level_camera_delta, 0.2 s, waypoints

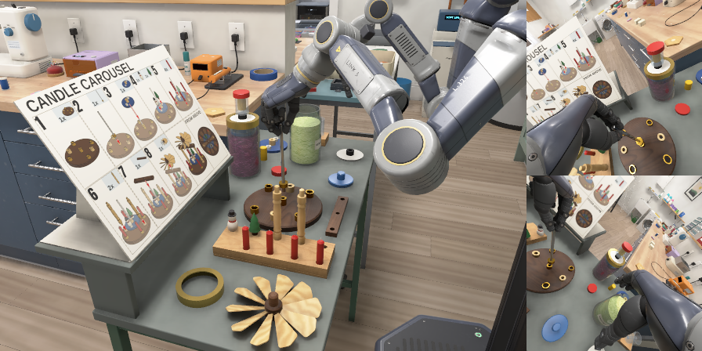R 157 342 1091, 0 100 0, -99 0 15, 96, tips 15 -12 123, 21 106 124, 4 106 125, -13 107 122, -28 104 102. L 32 359 897, 3 99 13, 98 0 -19, 0, tips 15 -38 125, 24 -49 125, 6 -53 126, -10 -40 62, -21 -40 56. Base. Camera 1380, -1 47 88, 100 2 0

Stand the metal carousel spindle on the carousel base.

R500500500 L500508500501501500500t500496499i499501500m500503499r500500500l501500500 B500500500
